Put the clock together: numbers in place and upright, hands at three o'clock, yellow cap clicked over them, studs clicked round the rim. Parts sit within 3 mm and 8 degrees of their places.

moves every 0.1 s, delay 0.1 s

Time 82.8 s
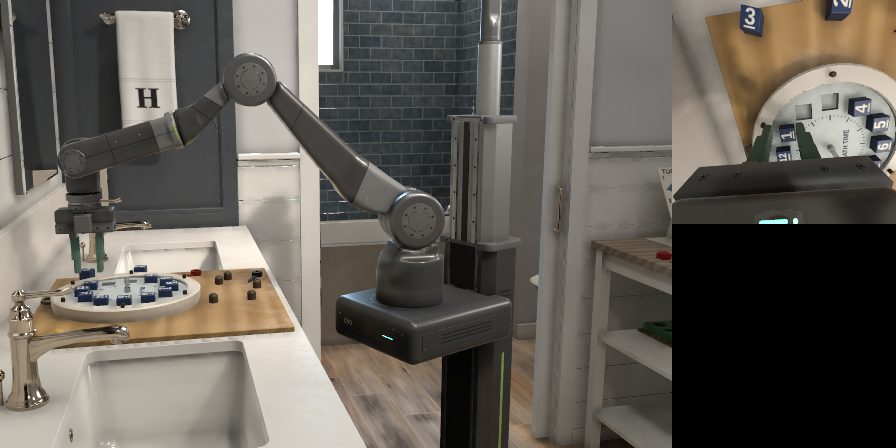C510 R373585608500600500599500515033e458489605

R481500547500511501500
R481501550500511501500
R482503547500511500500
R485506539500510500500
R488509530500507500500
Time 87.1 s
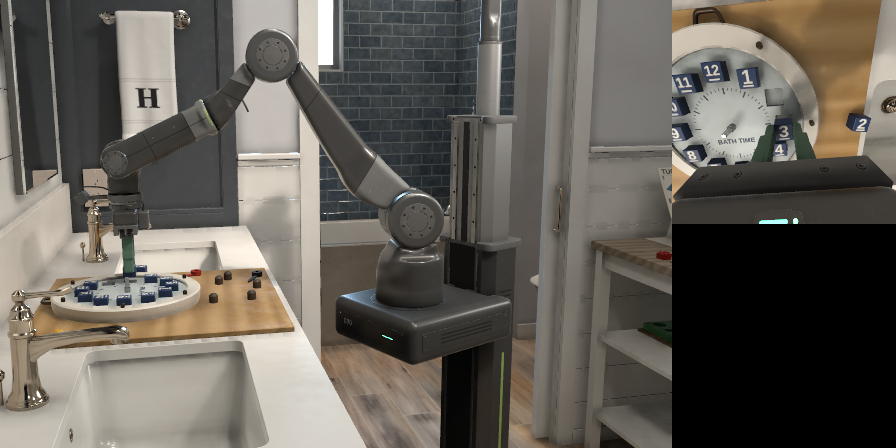C510 R391587616500600500479500598025e469478610

R501507500
R501509500
R501508500
R502505500
R502504500
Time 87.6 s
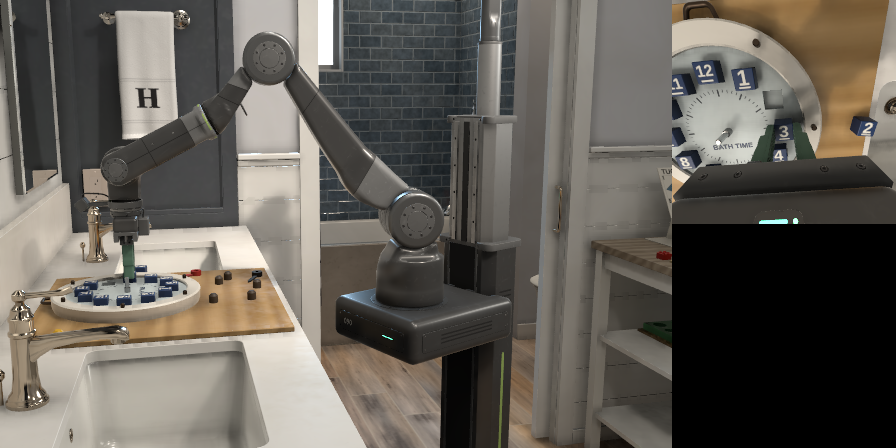C510 R391591616500600500479500598025e467479610

hold
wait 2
R501499499500500500510
R501499499500500500508
hold
hold
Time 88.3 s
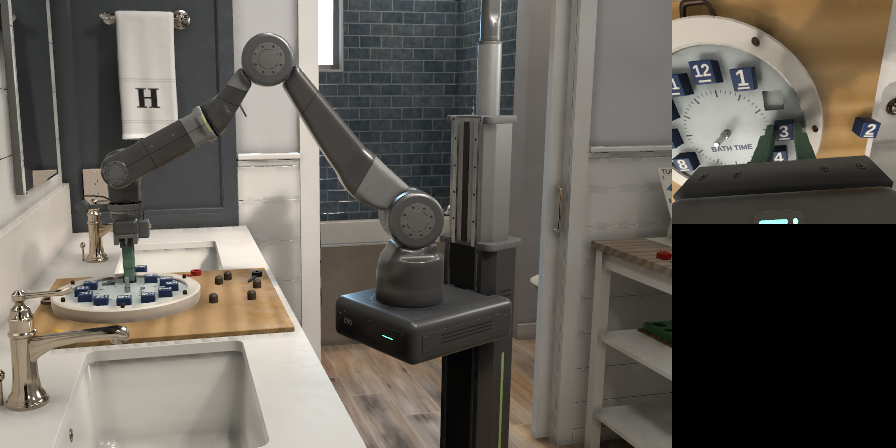C510 R391592616500600500479500598025e467480609

hold
hold
R501496500
R501489500
R501485502
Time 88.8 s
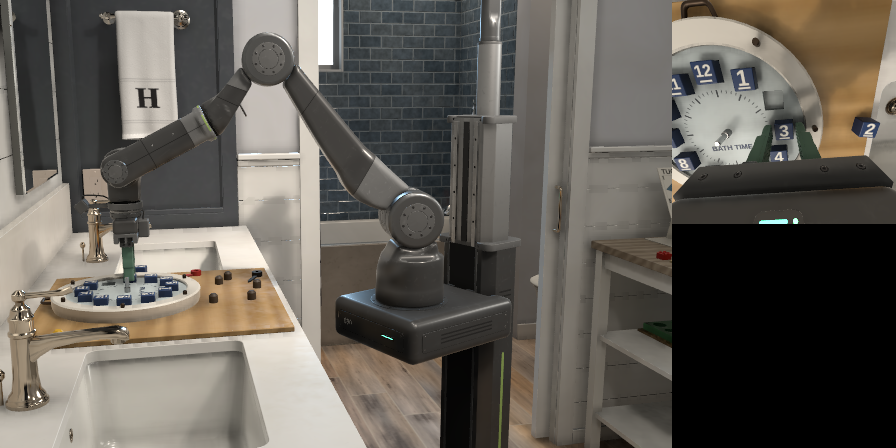C510 R391590616500600500479500598033e468479609

R501486505
R500490514500502500508
R498495526500503500500
R496499539500505500500
R495500549500506500500
